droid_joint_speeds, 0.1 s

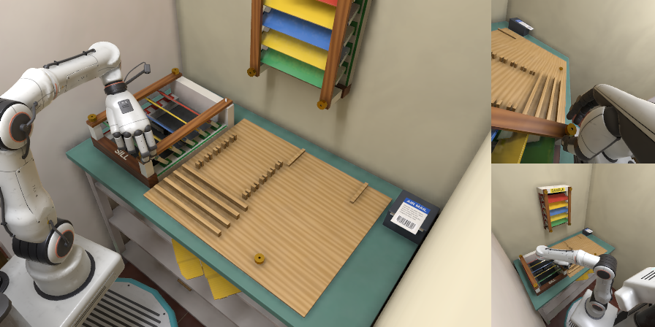R joints -11 2 106 -74 128 92, 435 -52 149, -4 -6 -100, -58 -82 7, 37, tips 21 37 176, 34 95 178, 8 96 178, -14 57 93, -30 55 84. Torso joints 347. Base. Camera -261 -710 1034, 64 28 -72, 42 -91 2

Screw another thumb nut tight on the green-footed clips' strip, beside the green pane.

[-0.12, -0.21, 0.24, 0.02, -0.41, -0.17, 0.73, 0.000, 0.000, 0.000, 0.000, 0.000, 0.000, 0.000, 0.000, 0.000, 0.000, 0.000, 0.000, 0.000, 0.000, 0.000, 0.000, 0.000, 0.000, 0.00]
